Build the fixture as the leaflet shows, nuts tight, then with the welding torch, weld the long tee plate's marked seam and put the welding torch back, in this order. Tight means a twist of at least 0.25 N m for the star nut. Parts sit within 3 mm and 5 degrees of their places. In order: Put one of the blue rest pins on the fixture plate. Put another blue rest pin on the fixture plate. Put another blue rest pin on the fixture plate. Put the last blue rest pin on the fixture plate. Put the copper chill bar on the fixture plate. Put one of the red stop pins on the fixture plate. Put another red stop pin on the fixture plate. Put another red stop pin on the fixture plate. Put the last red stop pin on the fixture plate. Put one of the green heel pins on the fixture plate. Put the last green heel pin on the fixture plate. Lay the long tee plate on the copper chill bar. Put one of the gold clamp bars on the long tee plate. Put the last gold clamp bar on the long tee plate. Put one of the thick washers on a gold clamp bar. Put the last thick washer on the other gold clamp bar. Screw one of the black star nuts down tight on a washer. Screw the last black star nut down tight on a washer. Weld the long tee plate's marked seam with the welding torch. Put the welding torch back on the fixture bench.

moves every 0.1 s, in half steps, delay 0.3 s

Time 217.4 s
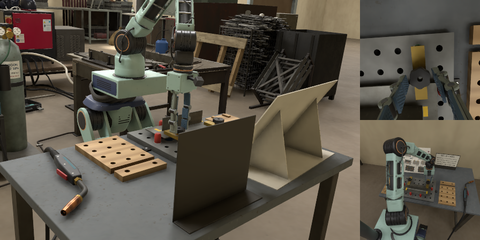C518 R503598548500600499447499415050e491476619

R413494435501414504500
R408502431499414504500
R407500433499416504500
R408500431497416503500
R410502432498418501500
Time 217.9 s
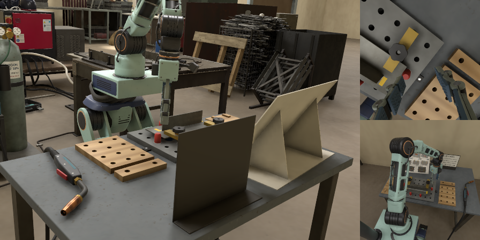C518 R485589535497600499522500402064e479474609

R408500431497414503500
R409500434495414503500
R410500432496414501500
R408500431496416501500
R410500432496416501500
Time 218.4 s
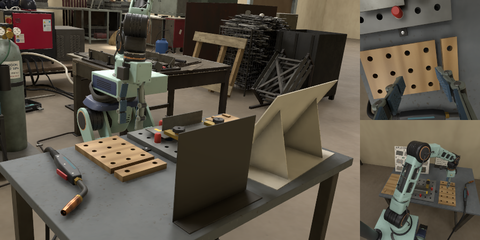C518 R458590514497600494589500454064e463478596

R411504434494414500500
R412512437494412500500
R425528444496422499500
R440554455496446499500
R461570470496470499500
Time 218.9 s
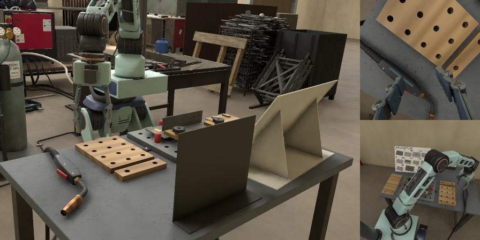C518 R434591496503600491594500533064e442489584

R484564485498488501500
R497542495
R500522500
R500504500498500499500
hold
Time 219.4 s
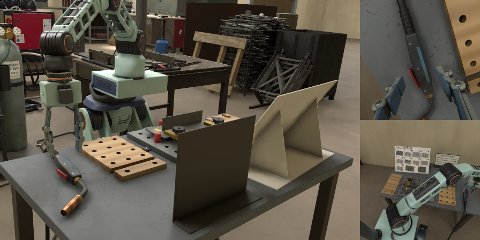C518 R424604489506599491582500558064e434503576

hold
R503514497
R504530495
R503544497
R502548499
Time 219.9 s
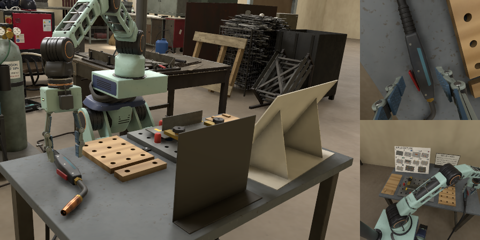C518 R424606489506599490582500558064e434503576

R500536500
R500524500
hold
hold
hold
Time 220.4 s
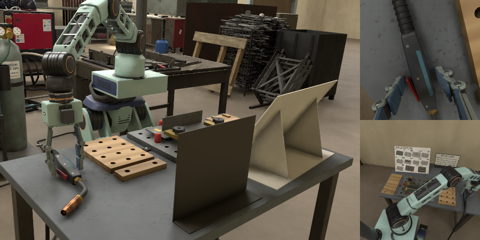C518 R425616488506599490582500558064e433508573

R500500500500500500460
R500500500500500500460
R500500500500500500460
R500500500500500500460
R498500499500500500490
